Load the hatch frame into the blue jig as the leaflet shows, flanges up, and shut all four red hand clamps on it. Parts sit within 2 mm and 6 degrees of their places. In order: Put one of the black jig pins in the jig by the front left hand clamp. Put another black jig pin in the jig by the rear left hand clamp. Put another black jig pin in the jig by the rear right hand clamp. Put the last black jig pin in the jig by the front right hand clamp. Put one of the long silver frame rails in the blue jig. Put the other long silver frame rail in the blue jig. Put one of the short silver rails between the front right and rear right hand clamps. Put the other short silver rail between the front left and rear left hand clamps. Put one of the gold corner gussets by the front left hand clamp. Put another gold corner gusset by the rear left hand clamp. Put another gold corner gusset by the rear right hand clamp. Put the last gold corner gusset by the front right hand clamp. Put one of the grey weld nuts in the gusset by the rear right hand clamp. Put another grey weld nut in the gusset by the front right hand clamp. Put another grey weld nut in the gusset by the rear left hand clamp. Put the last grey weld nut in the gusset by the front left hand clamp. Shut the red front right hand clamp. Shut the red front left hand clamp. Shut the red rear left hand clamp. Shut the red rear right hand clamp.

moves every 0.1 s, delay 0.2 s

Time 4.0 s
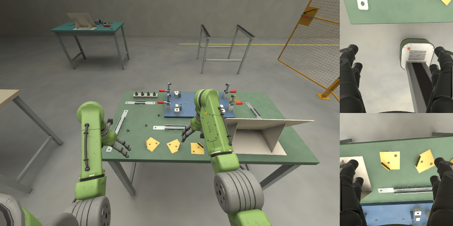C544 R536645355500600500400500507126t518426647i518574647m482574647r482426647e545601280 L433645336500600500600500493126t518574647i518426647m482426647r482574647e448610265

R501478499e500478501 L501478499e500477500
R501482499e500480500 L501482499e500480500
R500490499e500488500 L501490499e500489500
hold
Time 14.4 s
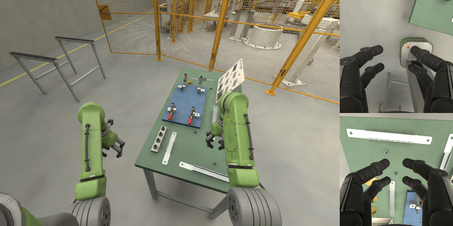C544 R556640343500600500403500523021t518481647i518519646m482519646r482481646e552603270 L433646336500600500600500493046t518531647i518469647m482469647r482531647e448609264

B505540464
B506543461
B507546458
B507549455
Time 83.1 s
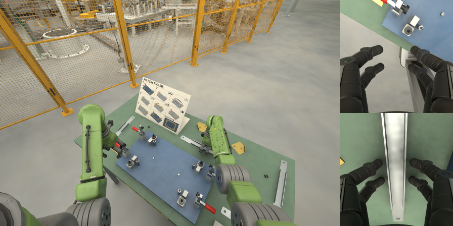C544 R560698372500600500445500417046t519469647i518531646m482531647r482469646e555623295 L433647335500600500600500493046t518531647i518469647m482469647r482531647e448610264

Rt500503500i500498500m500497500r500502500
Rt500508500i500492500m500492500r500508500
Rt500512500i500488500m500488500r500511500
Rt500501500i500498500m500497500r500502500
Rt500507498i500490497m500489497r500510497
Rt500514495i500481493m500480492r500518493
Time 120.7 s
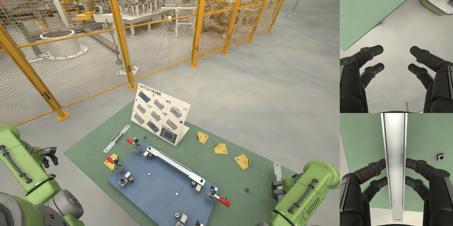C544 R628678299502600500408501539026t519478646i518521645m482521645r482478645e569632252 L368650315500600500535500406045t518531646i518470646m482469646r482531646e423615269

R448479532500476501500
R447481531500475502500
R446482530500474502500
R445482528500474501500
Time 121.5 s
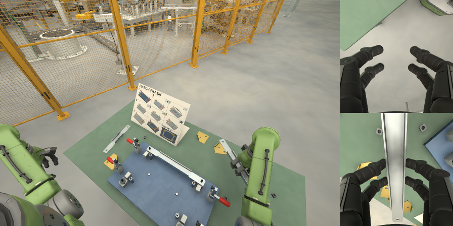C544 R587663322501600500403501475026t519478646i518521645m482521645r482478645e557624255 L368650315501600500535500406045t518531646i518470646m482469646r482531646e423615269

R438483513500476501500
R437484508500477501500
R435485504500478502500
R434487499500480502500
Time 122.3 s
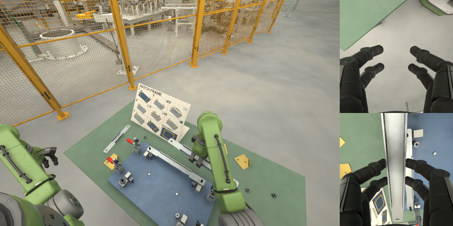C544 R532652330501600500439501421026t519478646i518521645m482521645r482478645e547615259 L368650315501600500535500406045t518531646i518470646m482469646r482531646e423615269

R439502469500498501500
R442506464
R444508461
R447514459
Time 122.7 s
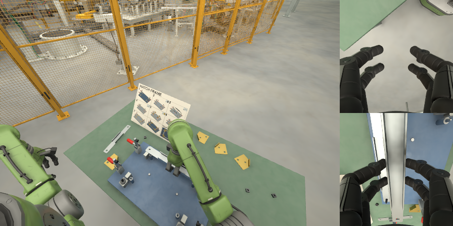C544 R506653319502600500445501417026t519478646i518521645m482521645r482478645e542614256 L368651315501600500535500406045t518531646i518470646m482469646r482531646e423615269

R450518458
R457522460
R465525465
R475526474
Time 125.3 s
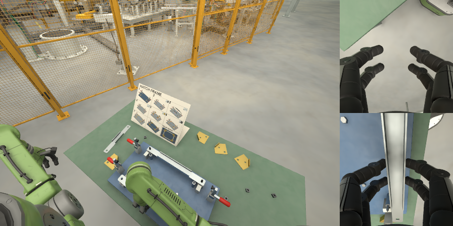C544 R476675293500600499445499417026t519478646i518521645m482521645r482478645e538623248 L368651315501600500535500406045t518531646i518470646m482469646r482531646e424615269

R501507499
R501507499
R501507499
R501506499
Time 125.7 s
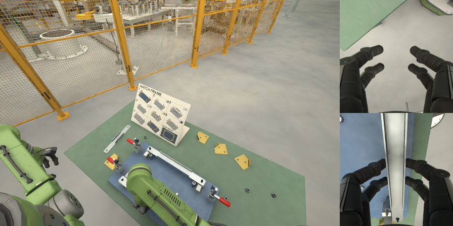C544 R476679293500600499445499416026t519479646i518521645m482521645r482478645e538625248 L368651315501600500535500406045t518531646i518470646m482469646r482531646e424615269

R502504499
hold
hold
hold
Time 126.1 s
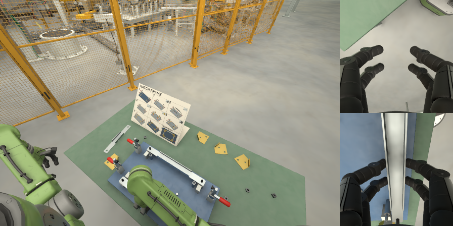C544 R476682293500600499445499417026t519479646i518521645m482521645r482478645e538626248 L368651315501600500535500406045t518531646i518470646m482469646r482531646e424615269

R501500499t500508497i500488496m500489496r500512496 L506501505500504501500
R501501499t500501500i500499500m500499500r500501500e499501501 L512503512500510501500e504500504
Rt500499500i500501500m500501500r500499500 L519506521500520500500e506500507
Rt500498500i500501500m500501500r500499500 L524508528501529500500e508500510
Rt500498500i500501500m500501500r500498500e499501500 L527511533501537500500e508500511
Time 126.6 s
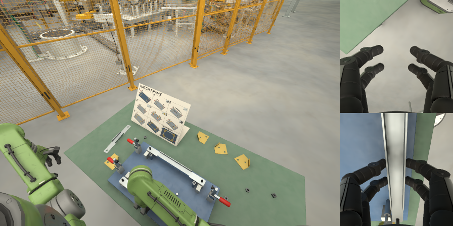C544 R476682293500600500445499417027t519478646i518521646m482521645r482478645e538626248 L370651317500600500531500405045t518531646i518470646m482469646r482531646e425616270

Rt500497500i500502500m500502500r500497500e499502500 L527511535501543500500e508497513
Rt500495500i500507500m500507500r500494500 L526511534500546500500e506500515
R501498499t500495500e500497500 L525511533501548500500
R502492499t500496501m500505501r500496501 L524510532501548500500
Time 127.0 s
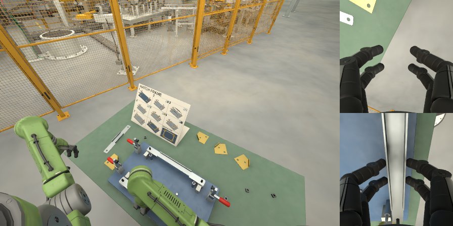C544 R476683293500600500445500417033t519475646i518524646m482524646r482475646e538627248 L380656331500600500480500402045t518531646i518470646m482469646r482531646e428616274

R505483500 L525509532501548500500
R515476503i500501501r500498501 L525509532501547500500
R526471508r500499500 L526510533501546500500
R540471515500503500500 L525509532501542500500
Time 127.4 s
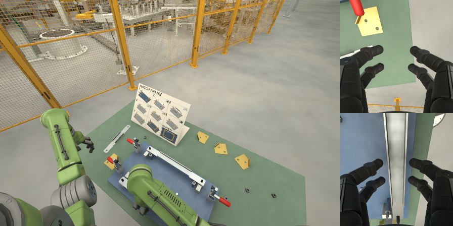C544 R476679293500600500445500417045t519470647i518530646m482531647r482470646e539625248 L390660344500600499423500437045t518531646i518470646m482469646r482531646e430618281

R550474520500508499500 L524509530501536500500
R557482523500515499500 L521508526501528500500
R559490525500520499500 L518506521501521500500
R560498525500525499500 L513504515501514500500
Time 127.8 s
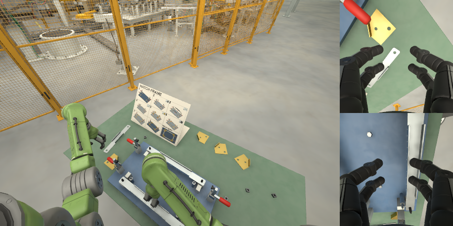C544 R491667299499600500441499419046t519469647i518531647m482531647r482469647e544621245 L400665358500600499400500491045t518531646i518470646m482469646r482531646e431619290

R559503525500528499500 L509503510501508500500
R559507524500530499500 L504501505501504501500
R558508524500532499500
R558509523500534499500e501505507
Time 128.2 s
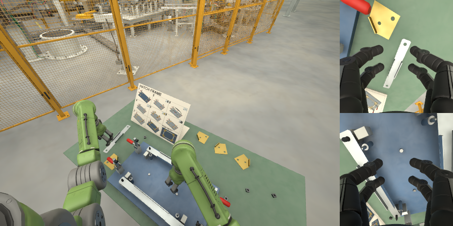C544 R514665310499600500418499443046t519469647i518531647m482531647r482469647e549619242 L405667365501600500401501514045t518531646i518470646m482469646r482531646e432619295

R557509522501535499500e502505510
R557509520501536498500e503504512
R557508519500537498500e504501515
R558508516500537499500e506501515
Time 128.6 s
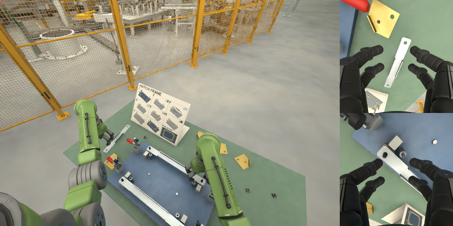C544 R537668319499600499401498485046t519469647i518531647m482531647r482469647e550619245 L405667366500600500401500515045t518531646i518470646m482469646r482531646e433619295

R559507512501538499500e508500514
R560507505501538499500e509501510
R560507499501538499500e510501508
R559507490500537499500e510501504 L501499498
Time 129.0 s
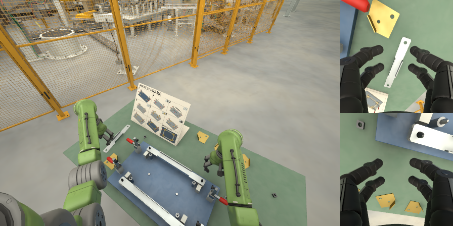C544 R560671326499600499407499536046t519469647i518531647m482531647r482469647e552619250 L405667366500600500401500515045t518531646i518470646m482469646r482531646e433619295

R558507483500537499500e509500500
R556507477500537499500e508501497
R555507472500536499500e508501495
R553508467500534499500e507502494
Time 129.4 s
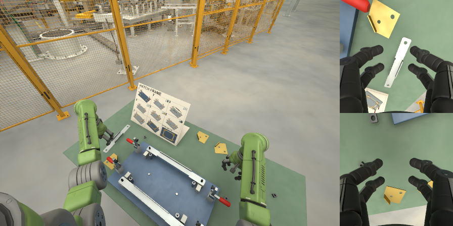C544 R584674324499600500438499578046t519469647i518531647m482531647r482469647e556619252 L405667365500600500401500515045t518531646i518470646m482469646r482531646e433619294

R551508464500533499500e507502494
R550508461500531499500e508502495
R549507461499529499500e509502496
R545507462499525499500e510502498
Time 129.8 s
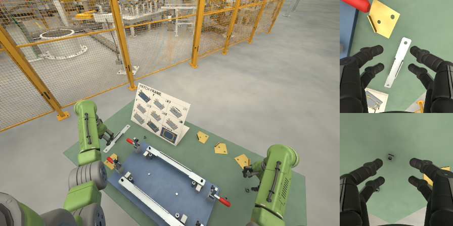C544 R605678311499600500481499598046t519469647i518531647m482531647r482469647e559620250 L405667366500600500401500515045t518531646i518470646m482469646r482531646e433619295

R539506466499521499500e510503498 Le500499501
R532505471500515499500
R526504476500511499500
R518503482499508499500
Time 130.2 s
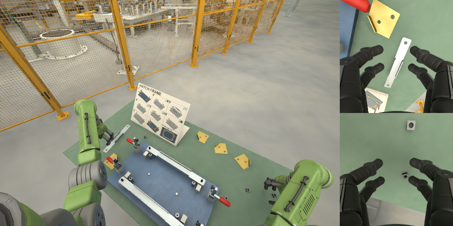C544 R623680297499600500517500599046t519469647i518531647m482531647r482469647e563620249 L405666366500600500401500515045t518531646i518470646m482469646r482531646e432619295

R511502489499505499500
R506500494
hold
hold
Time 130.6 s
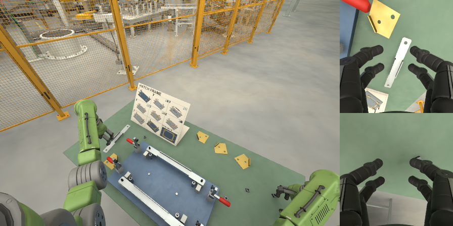C544 R631682290499600500529500596046t519469647i518531647m482531647r482469647e566621248 L405667366500600500401500515045t518531646i518470646m482469646r482531646e432619295

hold
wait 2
R499500500
L499500499
R499500499
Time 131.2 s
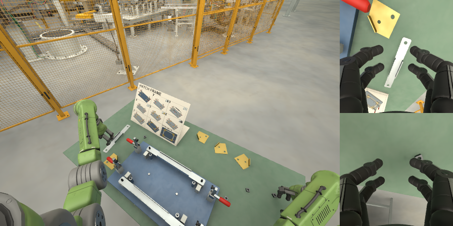C544 R632682289500600500529500596046t519469647i518531647m482531647r482469647e566621248 L405667366500600500401500515045t518531646i518470646m482469646r482531646e432619295

hold
L500499499
hold
B496505500
B488514500
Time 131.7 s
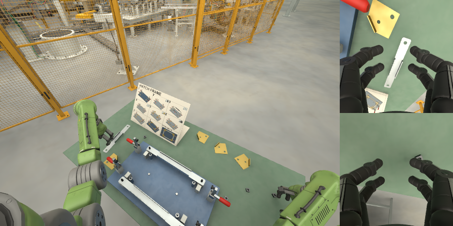C544 R631682289500600500529500596046t519469647i518531647m482531647r482469647e566621248 L405667366500600500401500515045t518531646i518470646m482469646r482531646e432619295

B479524500
B470533501
B463540501
B458546501
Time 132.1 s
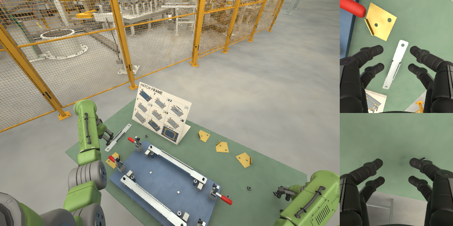C544 R630683288499600499529501596046t519469647i518531647m482531647r482469647e563621246 L404666364499600500401499515045t518531646i518470646m482469646r482531646e430619292

B456549501
B456550501
B457548501
B460544501
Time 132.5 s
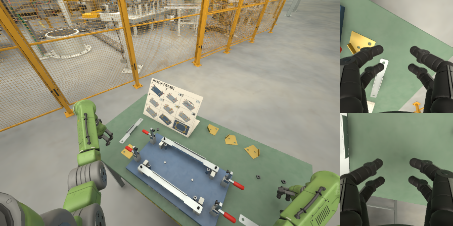C544 R631681289500600500529500596046t519469647i518531647m482531647r482469647e563621246 L404666365500600500401500515045t518531646i518470646m482469646r482531646e430619292

B465539501
B472532500
L502498500500500500500 B480523500
L503499501 B488512500
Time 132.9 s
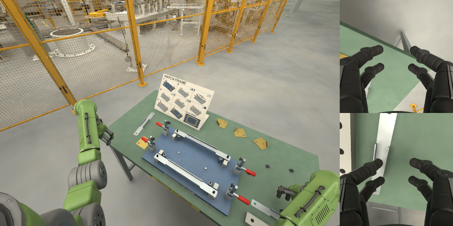C544 R632681290500600500529500596046t519469647i518531647m482531647r482469647e567621249 L405667366500600500401500515045t518531646i518470646m482469646r482531646e433619296

hold
hold
hold
hold
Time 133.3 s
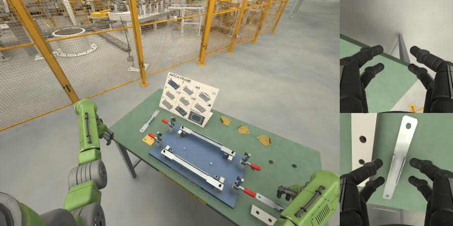C544 R633681290501600500529500596046t519469647i518531647m482531647r482469647e569621250 L406667367501600500401500515045t518531646i518470646m482469646r482531646e435619297

hold
hold
hold
hold
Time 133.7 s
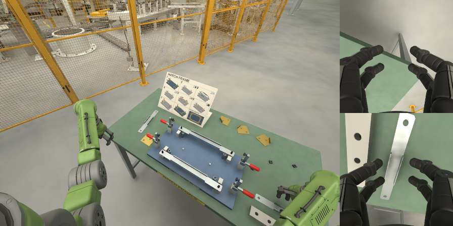C544 R631682289500600500529501596046t519469647i518531647m482531647r482469647e565621248 L404667365500600500401500515045t518531646i518470646m482469646r482531646e431619294

hold
hold
R506502496500505500500 L507501500
R511504492500512500500 L514503501
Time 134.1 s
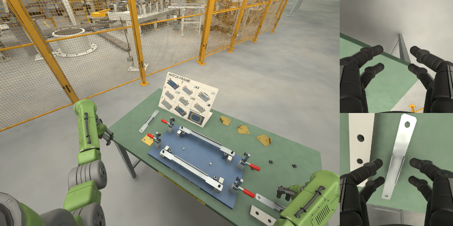C544 R631682289500600500529500596046t519469647i518531647m482531647r482469647e566621249 L405667366500600500401500515045t518531646i518470646m482469646r482531646e433619295

R513508490500518500500 L527506503500504500500
R513511492501520500500 L538509505500508500500
R509513494501515500500 L547511507500513500500
R506511496500508500500 L551512508500515500500
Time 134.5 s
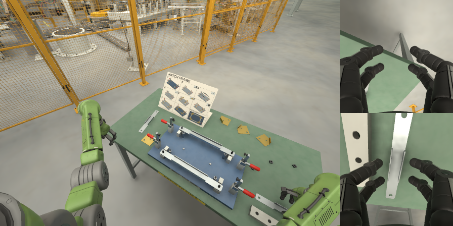C544 R635683287500600500542500591046t519469647i518531647m482531647r482469647e568621249 L411668367500600500401500517045t518531646i518470646m482469646r482531646e435620295

R501507498 L548512507500515500500
L542511506500513499500
L533508505500509499500
L527506504500505499500
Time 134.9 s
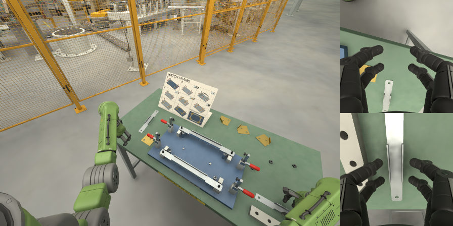C544 R637688286499600500555501583046t519469647i518531647m482531647r482469647e570622249 L430673370499600500407499536045t518531646i518470646m482469646r482531646e443622295

L519504502
L513502501
R500500499 L506501500
hold
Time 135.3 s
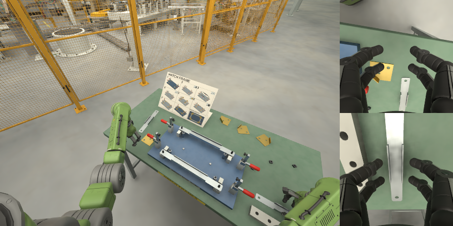C544 R637688286500600500555500584046t519469647i518531647m482531647r482469647e570622249 L442676372500600499410500544045t518531646i518470646m482469646r482531646e448622296

hold
hold
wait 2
R499499499 L498500498
hold
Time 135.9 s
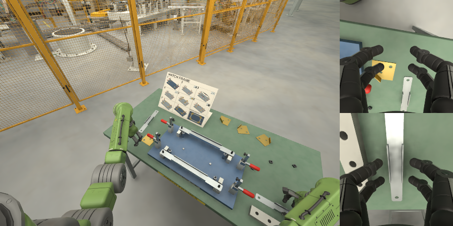C544 R637688286500600500555500584046t519469647i518531647m482531647r482469647e570622249 L444677372500600500410500544045t518531646i518470646m482469646r482531646e448622296

hold
hold
R499505498e500496500 Le500493500
R499510498e499498500
R500513498500500499500
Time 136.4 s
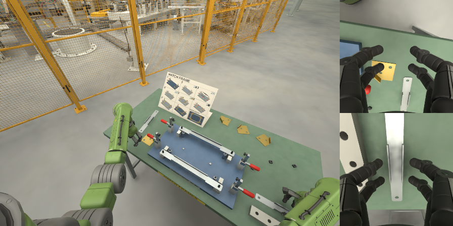C544 R637688286500600500555500584046t519469647i518531647m482531647r482469647e570622249 L443677372500600500410500544045t518531646i518470646m482469646r482531646e448623296

R499514498
R500510499
R499507499
R499503499
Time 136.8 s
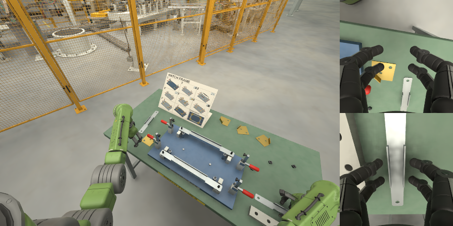C544 R637694285500600500555500584046t519469647i518531647m482531647r482469647e569624249 L443678372500600499410500544045t518531646i518470646m482469646r482531646e448623296

hold
hold
Rt500503500i500497500m500497500r500503500
Rt500509500i500491500m500491500r500508500
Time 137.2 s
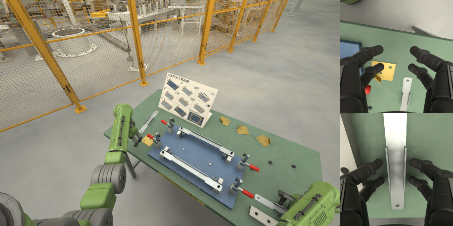C544 R637697285500600500555500584046t519469647i518531647m482531647r482469647e569624249 L443678372500600500410500544045t518531646i518470646m482469646r482531646e448623296

Rt500511500i500488500m500488500r500512500
Rt500505498i500492498m500493498r500507498
Rt500501500i500499500m500499500r500501500
R500500499t500507498i500492497m500492497r500507498
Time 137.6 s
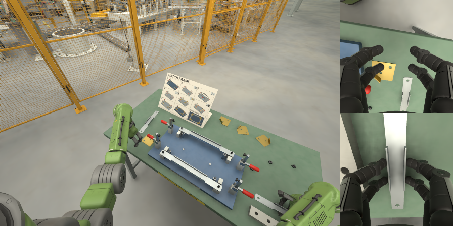C544 R637697285500600500555500584029t519478647i518523647m482523647r482477647e569624249 L443678372500600500410500544045t518531646i518470646m482469646r482531646e448623296

Rt500514496i500482494m500482494r500517495
Rt500520492i500473489m500473489r500526490
R499498500t500520492i500472488m500473489r500526489
R498491502500499500500i500473489
R496481506501496500500
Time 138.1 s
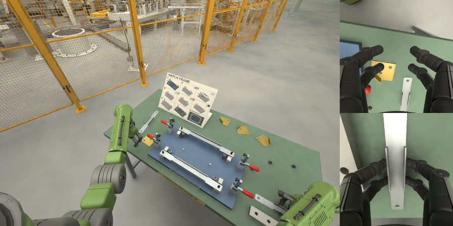C544 R637697285500600500555500584027t519479646i518521646m482521646r482479646e570624249 L443678372500600500410500544045t518531646i518470646m482469646r482531646e448623296

R492468514501490500500 L499499499
R488458522500484500500
R485452530500478500500
R482453536500474500500
